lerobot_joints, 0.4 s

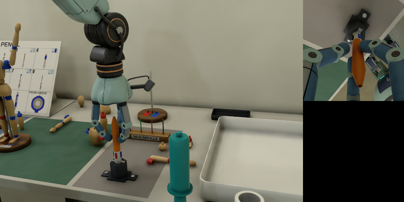R joints 11 5 122 3 42 151, 353 -67 873, 0 0 -100, -96 -28 0, 17, tips 0 -15 147, 17 8 148, -14 7 147. Torso joints 160. Base. Camera -174 -542 1202, 78 54 -33, 56 -83 -4
{"j1.pos": 10.5, "j2.pos": 4.6, "j3.pos": 122.4, "j4.pos": 3.1, "j5.pos": 42.0, "j6.pos": 151.1, "grip.pos": 12, "thumb_x.pos": 0.0, "thumb_y.pos": -14.8, "thumb_z.pos": 147.1, "index_x.pos": 17.3, "index_y.pos": 7.9, "index_z.pos": 147.5, "middle_x.pos": -13.6, "middle_y.pos": 7.1, "middle_z.pos": 146.6, "t1.pos": 160.2, "forward.pos": 0.0, "left.pos": 0.0, "turn_left.pos": 0.0}

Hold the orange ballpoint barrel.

{"j1.pos": 10.4, "j2.pos": 4.5, "j3.pos": 122.6, "j4.pos": 3.1, "j5.pos": 41.9, "j6.pos": 162.8, "grip.pos": 0, "thumb_x.pos": 0.0, "thumb_y.pos": -7.4, "thumb_z.pos": 146.5, "index_x.pos": 16.1, "index_y.pos": 9.3, "index_z.pos": 146.6, "middle_x.pos": -9.0, "middle_y.pos": 5.2, "middle_z.pos": 146.4, "t1.pos": 160.2, "forward.pos": 0.1, "left.pos": 0.3, "turn_left.pos": 0.0}
